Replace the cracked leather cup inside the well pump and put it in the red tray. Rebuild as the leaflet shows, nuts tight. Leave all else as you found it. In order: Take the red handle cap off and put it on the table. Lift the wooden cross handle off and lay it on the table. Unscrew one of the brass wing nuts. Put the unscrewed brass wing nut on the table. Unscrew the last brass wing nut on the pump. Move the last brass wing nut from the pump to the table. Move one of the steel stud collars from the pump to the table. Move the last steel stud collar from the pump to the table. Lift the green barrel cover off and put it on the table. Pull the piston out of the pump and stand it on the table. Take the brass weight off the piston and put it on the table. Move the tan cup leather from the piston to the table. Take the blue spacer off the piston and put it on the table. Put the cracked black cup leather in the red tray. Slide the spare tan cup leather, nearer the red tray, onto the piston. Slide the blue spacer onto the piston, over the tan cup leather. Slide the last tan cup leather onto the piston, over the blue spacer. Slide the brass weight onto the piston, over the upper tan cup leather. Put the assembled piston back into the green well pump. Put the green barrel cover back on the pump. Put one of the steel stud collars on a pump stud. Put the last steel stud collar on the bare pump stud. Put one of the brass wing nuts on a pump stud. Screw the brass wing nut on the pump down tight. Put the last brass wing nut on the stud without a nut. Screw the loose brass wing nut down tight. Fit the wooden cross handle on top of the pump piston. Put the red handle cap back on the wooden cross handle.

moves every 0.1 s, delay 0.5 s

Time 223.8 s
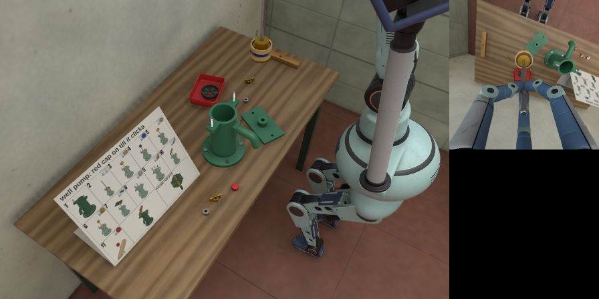C553 R529659520500600500435500424006t500489646i509505646m489506647e603618480

R477497459499486500500
R478496461499486500500
R480496463499487500500
R482496466500489501500
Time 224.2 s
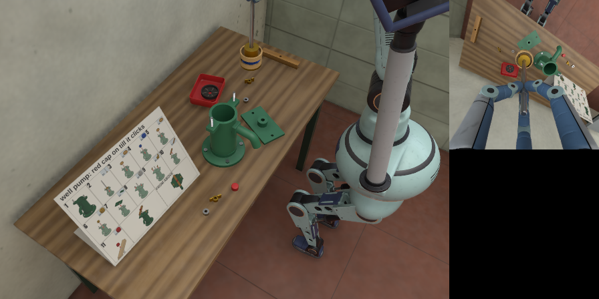C553 R520657505500600501451501413006t500489646i509505646m489506647e598619479

R485496470500490501500
R488495475499491500500
R490496481499493500500
R493499487500495500500
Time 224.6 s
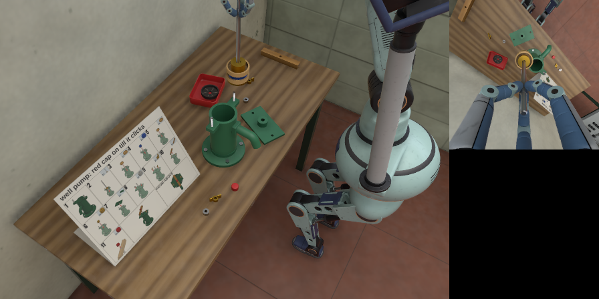C553 R510657488501600500470500404006t500489646i509505646m489506647e590622477

R496503490500496500500
R499511494500497500500
R500518497
R501522499
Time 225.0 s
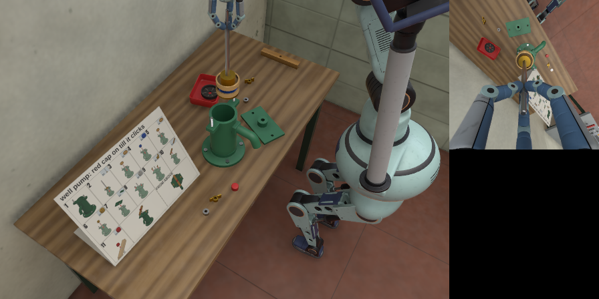C553 R503657475500600500485500401006t500489646i509505646m489506647e584624474

R501522500i467481469m536480467
R501517500
R501508500
R501501500
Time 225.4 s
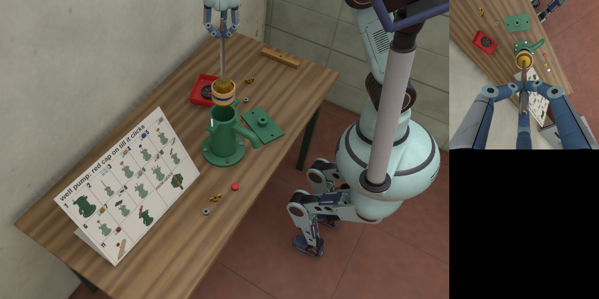C553 R501664471501600500490500400006t500489646i509505646m489506647e584624473

hold
hold
hold
hold
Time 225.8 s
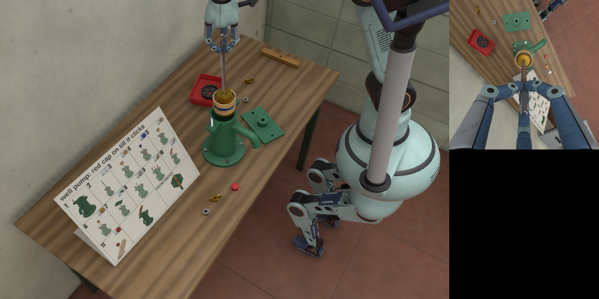C553 R501673471501600500490500400006t500489646i509504646m490506647e586623474

hold
hold
hold
hold
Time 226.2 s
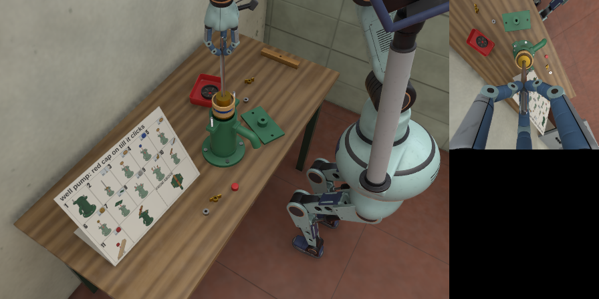C553 R501673471500600500490500400006t500489646i509504646m490506647e587623474

R501496500
R500497500
R500498500
R500498500
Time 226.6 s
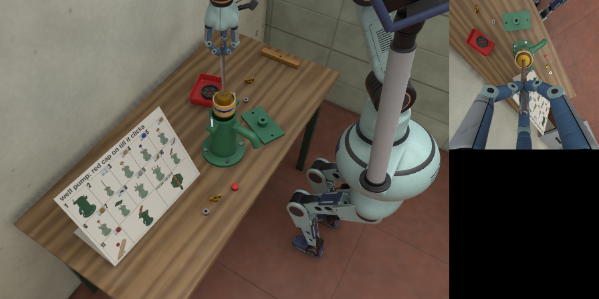C553 R501673471500600500490500401006t500489646i509504646m490506647e587623474

R500497500
R500498500
R500499500
R501500500
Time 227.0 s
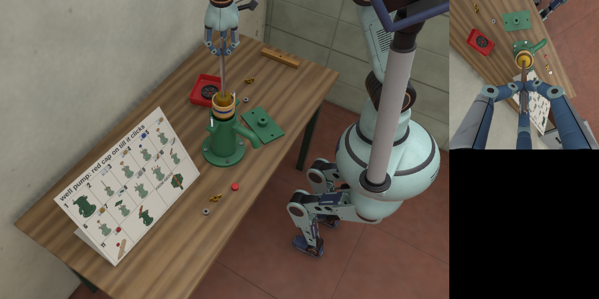C553 R501674471500600500490500400006t500489646i509504646m490506647e586623474

R501500500
R501499500
hold
hold
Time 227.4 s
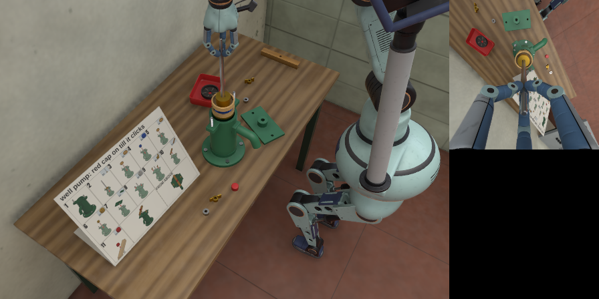C553 R500675471500600500490500400006t500489646i509504646m490506647e586623474

hold
hold
hold
R502495500
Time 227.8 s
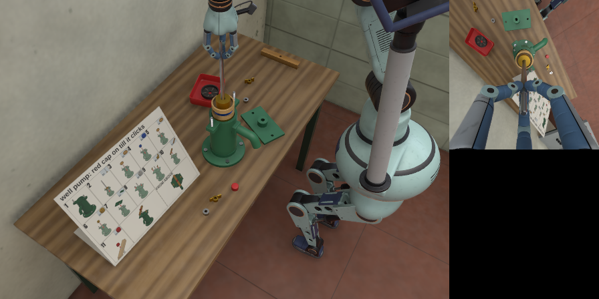C553 R500677471500600500490500400006t500489646i509504646m490506647e586623474

hold
hold
hold
R501499500
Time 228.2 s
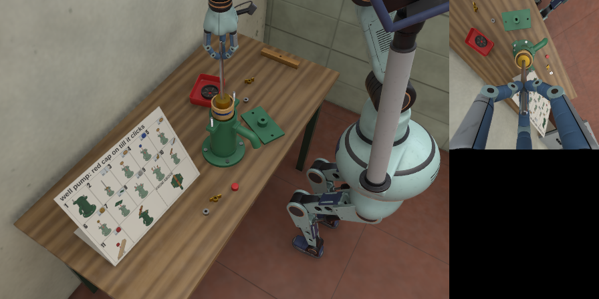C553 R500677471500600500490500401006t500489646i509504646m490506647e586623474

R501504500
R501510500
R501515500
R502521500
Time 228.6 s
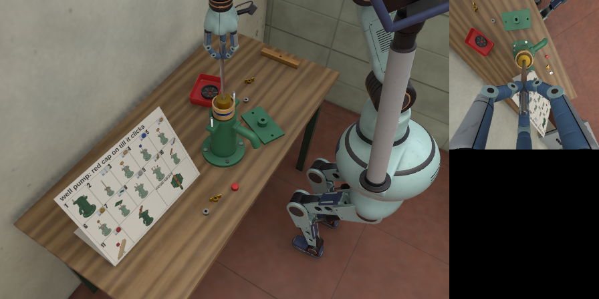C553 R500677471500600500490500401006t500489646i509504646m490506647e586623474

R502525500
R502527500
R501527500
R501527500
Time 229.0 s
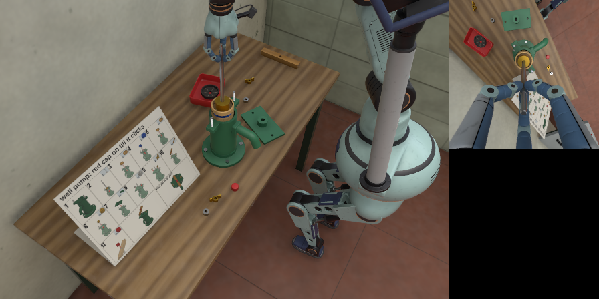C553 R500682471500600500490500400006t500489646i509504646m490506647e587623474

R502526500
R502527501
R502527501
R501523500
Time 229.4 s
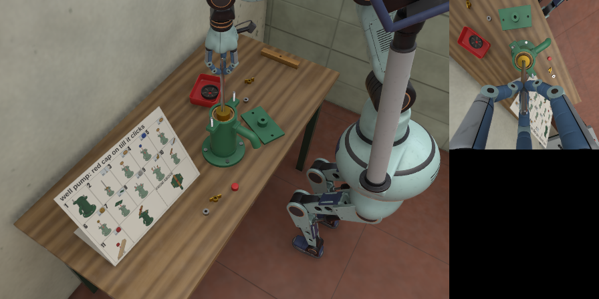C553 R501695471500600500490500401006t500489646i509504646m490506647e586623474

R501519500
R501512500
R501506500
R501500500500499500500
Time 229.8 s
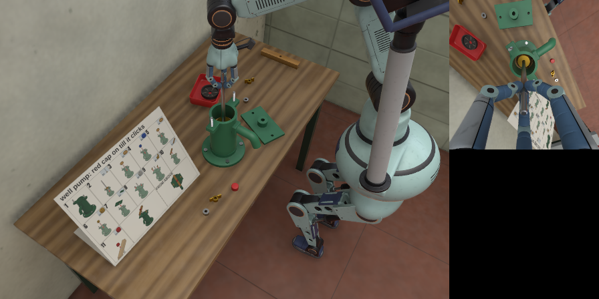C553 R501709471500600500490500401006t500489646i509504646m490506647e584624474

hold
R501497500
hold
R501500500t500521486i473485478m529483477
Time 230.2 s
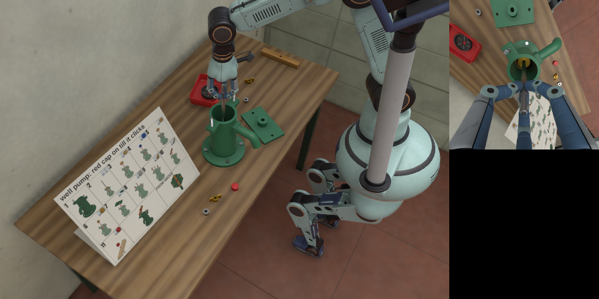C553 R501718471500600500490500401006t500489646i509504646m490506647e582625474

Rt500508496i490494494m511494494
R500500500500500500500t500499500i501500500m499500500
Rt500497500i503502500m497502500
Rt500496500i504503500m496503500
Rt500483500i515510499m485509499
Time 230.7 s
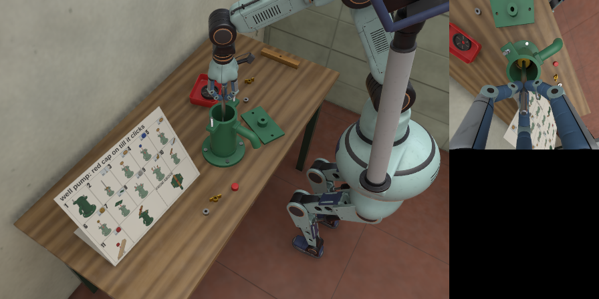C553 R501719472500600500491500400006t500489646i509504646m490506647e582625474

Rt500471500i524515500m477514500
Rt500476500i522513500m479512500
Rt500487500i513508500
Rt500497500
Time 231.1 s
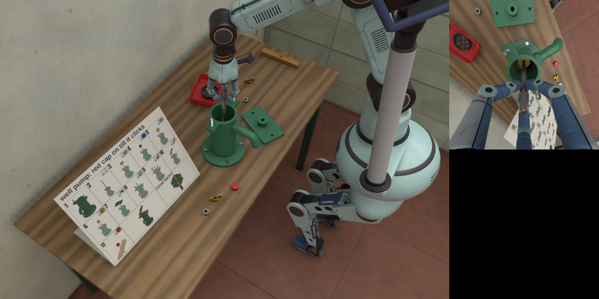C553 R501719472500600500491500400013t500485646i512506646m487507647e582625475

hold
Ri501501500
hold
hold
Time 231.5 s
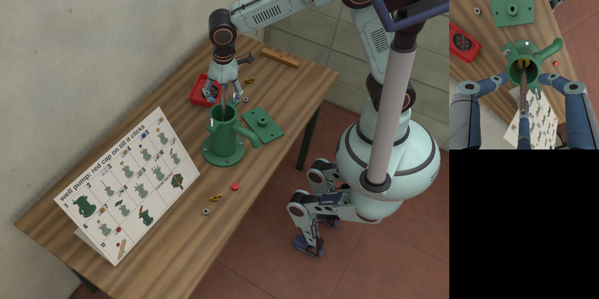C553 R501719472500600500491500400067t500458647i536520646m464521647e582625474

R500498500
R500489500
R500477500
R500466500
R502461501
R510466507500497500500
R519478515500494500500
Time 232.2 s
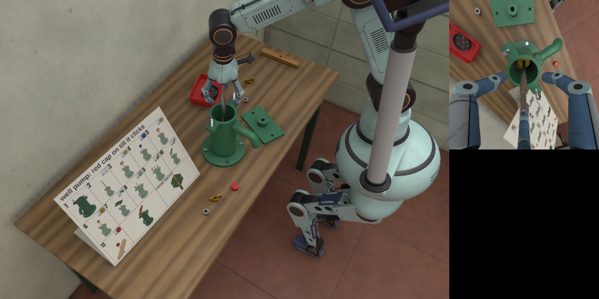C553 R501718472500600500491500400069t500458647i537521646m463522647e583625474

R528494524500493500500
R535509529500492499500
R535523528500491499500
R531532525500491500500
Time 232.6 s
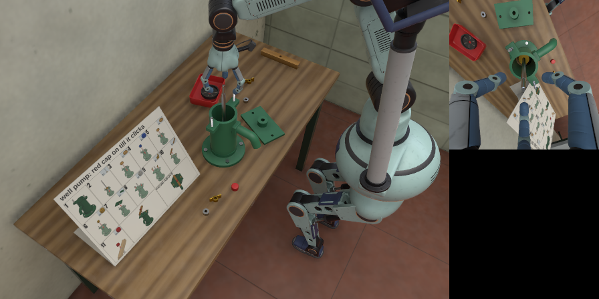C553 R502703472500600500491500400069t500458647i537521646m463522647e588622475

R527539522500491500500
R525543520500491500500
R522545518501491500500
R520547516501491500500
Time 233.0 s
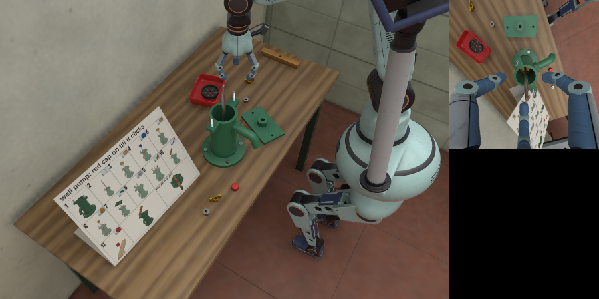C553 R515703483500600500503500400069t500458647i537521646m463522647e600618477

R517549513500491499500
R515549512500491500500
R513551510501491500500
R511550508501491500500
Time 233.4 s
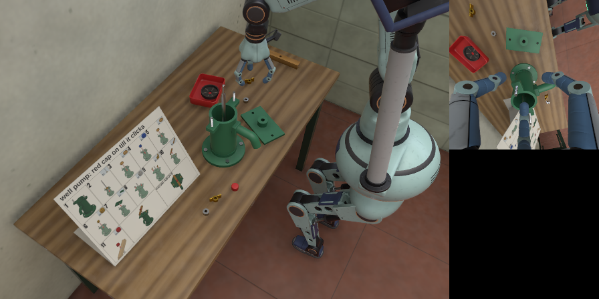C553 R527721492500600499517499401069t500458647i537521646m463522647e602618478

R509551507500491500500
R507550506500492500500
R505545504500493500500
R503534502500494501500
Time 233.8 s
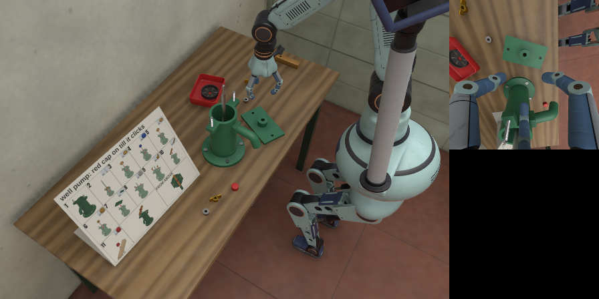C553 R534743498500600500531500405069t500458647i537521646m463521647e593621482

R502523500500496501500
R500513500501498500500
R500506500501499500500
hold
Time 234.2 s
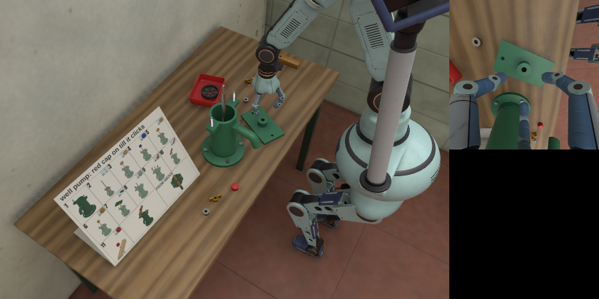C553 R538765501501600500543499410069t500458647i537521646m463521647e579630488

R500500500
hold
hold
hold
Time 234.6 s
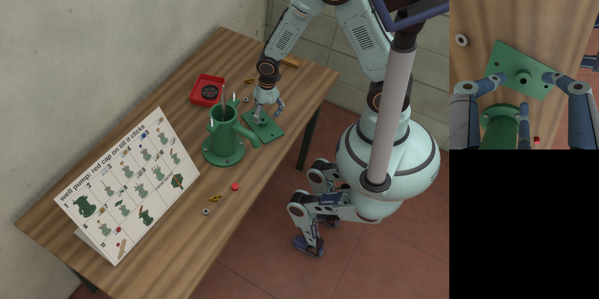C553 R538774501500600500548500412069t500458647i537521646m463521647e574634490

hold
R499500500
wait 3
R500509501500498500500t500505500i496498500m505497500
R500517501500496500500
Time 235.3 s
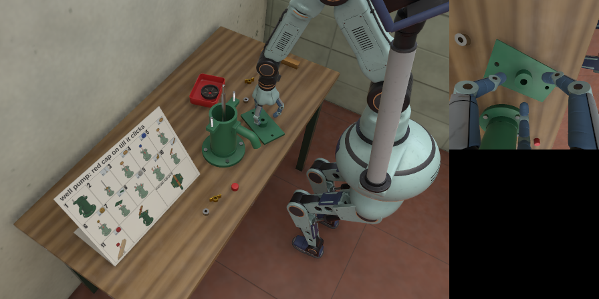C553 R538774501500600500548500412069t500458647i537521646m463521647e574634490

R500517500t500505500i496498500
R500512500t500505500i496498500m505497499
R500507500t500505500i496498500m505497499
Rt500505500i496498500m505497500
Rt500505500i496498500m504498500
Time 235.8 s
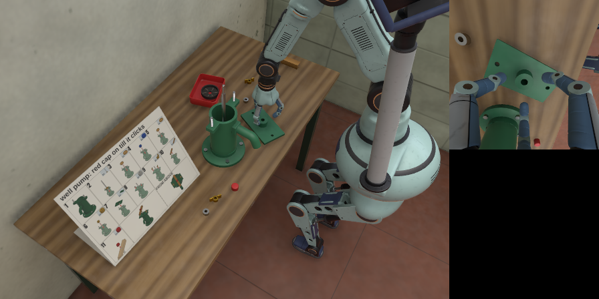C553 R538778502500600500550500414062t500461647i534520646m466520647e571636491

Rt500505500i496498500m504498500
Rt500505500i496497500m504497500
Rt500505500i496497500m504498500
Rt500505500i496497500m504498500
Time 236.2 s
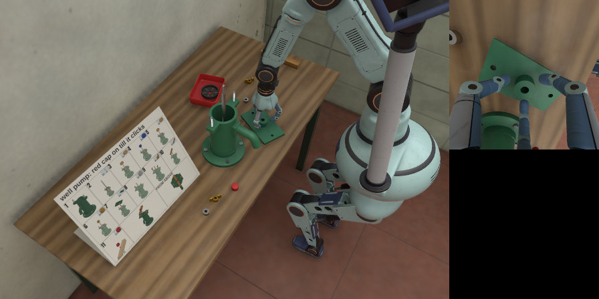C553 R538782502500600500551500414051t500467647i530518646m471517646e568639492

Rt500505500i496498500m504498500
Rt500505500i496498500m500499500
Rt500499500i496498500m499500500
Ri496498500
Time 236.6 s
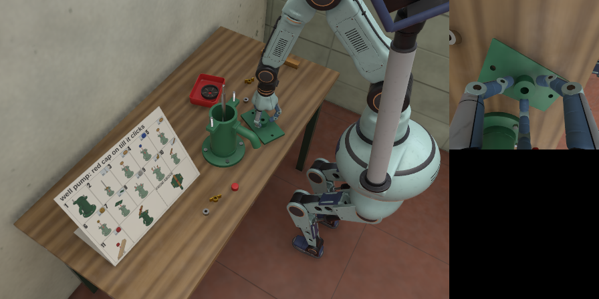C553 R538782502500600500551500414041t500473647i526515646m475514646e568638492

Rt500507497i495497497m508496497
Rt500517493i483490491m520489491
Rt500522490i477487486m525486486
Rt500520491m524486487
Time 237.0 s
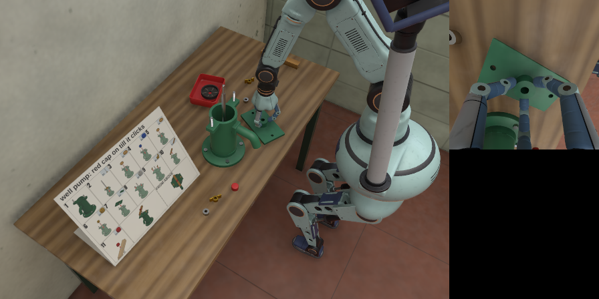C553 R538781502500600500551500414035t500476647i521512647m476514647e569638492

Rt500521490i475486485m527484485
R500497500t500525487i471483481m531482480
R500489500t500526486i470483479m532481478
R500478500500501500500
R500463499500506500500
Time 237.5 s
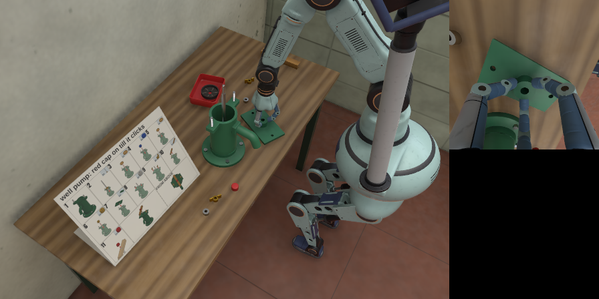C553 R538782502500600500551500414030t500478646i519511646m478513646e568639492

R500447498500511500500
R499442496500514500500
R499445495500514500500
R498445494500515500500
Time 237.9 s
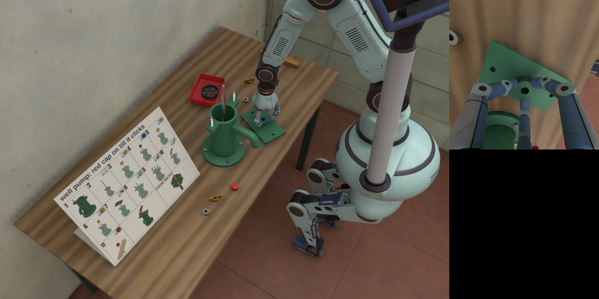C553 R538778502500600500550500413030t500479646i519511646m478513646e571636491

R498445492500515500500
R497447490500514500500
R495447489499514500500i469484479
R493448488499515500500
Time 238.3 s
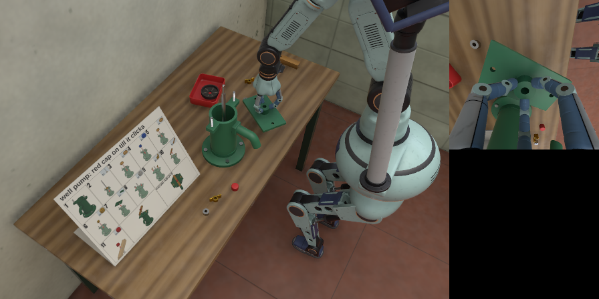C553 R538753500500600500530500405029t500479646i519511646m478514646e588624484

R492449487500515500500
R489450485500514500500
R486451483500514500500
R482454482500514500500
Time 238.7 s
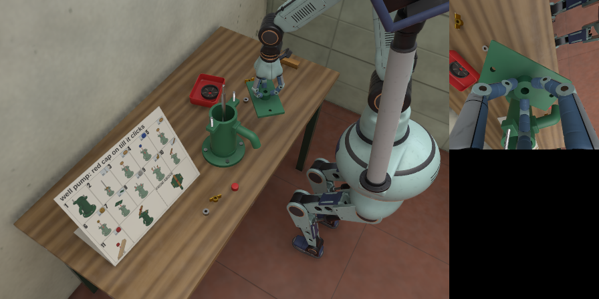C553 R536734496500600500511500401029t500479646i519511646m478514646e603618478

R478456480499515500500i469485479m532480478
R472462479499515500500
R467468478500514500500
R462476478500514501500
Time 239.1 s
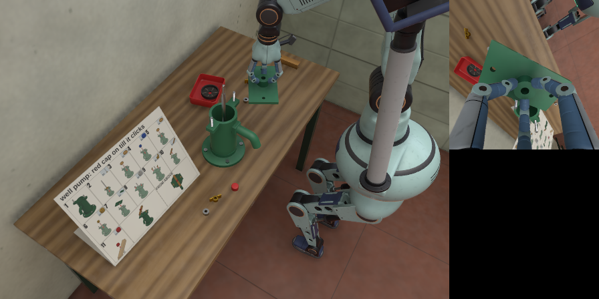C553 R532713489500600501489501401029t500479646i519511646m478514646e610616476

R460485479500514501500
R463493483499512501500
R470499488499509501500
R481501494500506501500
